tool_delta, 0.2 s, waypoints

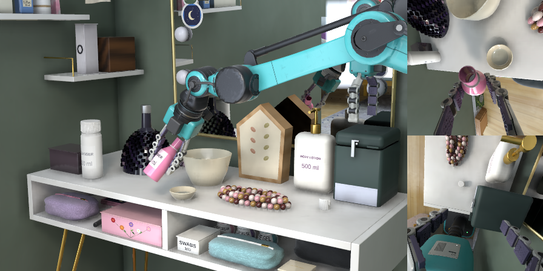R 389 228 1418, 0 100 0, 57 0 82, 116. L -106 341 1460, -41 83 38, 75 54 -37, 46. Camera 447, 0 19 98, 100 1 0

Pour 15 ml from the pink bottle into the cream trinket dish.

R500500500500500500500 L500510485492509481491
